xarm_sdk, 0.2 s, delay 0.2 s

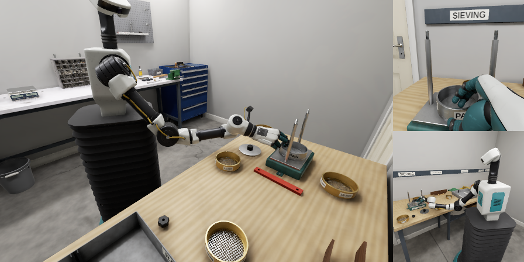R 696 -433 81, 74 -5 -67, 31 -86 41, 26, tips 15 25 125, 23 66 126, 7 66 125, -10 41 58, -22 40 54. Base. Camera 140 -975 484, 25 86 -45, 96 -28 0
arm.set_servo_cartesian([695.6, -432.6, 81.3, 148.3, -38.1, 40.9])
arm.set_gripper_position(229)
arm.move_thumb(15.4, 25.1, 124.5)
arm.move_index(23.5, 66.2, 125.6)
arm.move_middle(7.0, 65.6, 125.2)
arm.move_ring(-9.7, 40.8, 58.3)
arm.move_little(-21.7, 40.4, 53.6)
base.move(0.0, 0.0, 0.0)

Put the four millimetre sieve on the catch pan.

arm.set_servo_cartesian([677.3, -439.1, 123.1, 148.9, -37.4, 37.7])
arm.set_gripper_position(247)
arm.move_thumb(15.4, 24.7, 124.4)
arm.move_index(23.5, 68.5, 125.7)
arm.move_middle(6.9, 67.6, 125.3)
arm.move_ring(-9.7, 40.4, 63.4)
arm.move_little(-21.0, 38.9, 58.3)
base.move(0.1, 0.0, 0.0)
